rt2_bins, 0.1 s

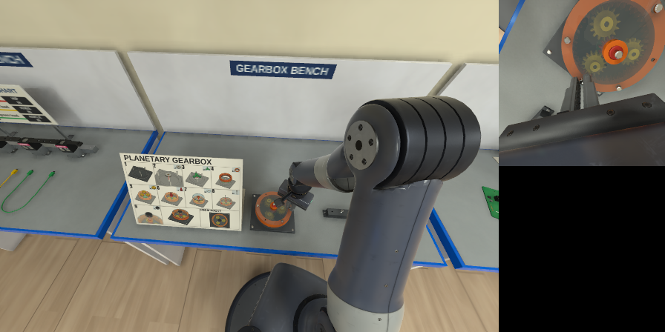R 360 211 75, 0 0 -100, 10 100 0, 8. Base. Camera 6 191 751, 53 30 -80, 49 -87 0

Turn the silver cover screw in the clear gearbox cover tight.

0 128 128 128 128 127 110 255 128 128 128
